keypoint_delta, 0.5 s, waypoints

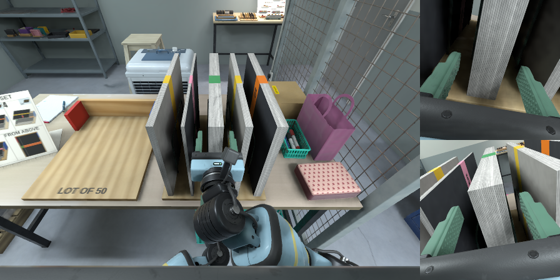R 15 321 337, 0 -1 100, 100 1 0, 70. L 17 607 339, 1 -1 100, 100 0 -1, 70. Base. Head 0 45. Camera 674, 0 70 71, 100 0 0

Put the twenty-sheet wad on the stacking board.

R500500580499500499499500500 L500499583500501501500501501 B500500500 E499500
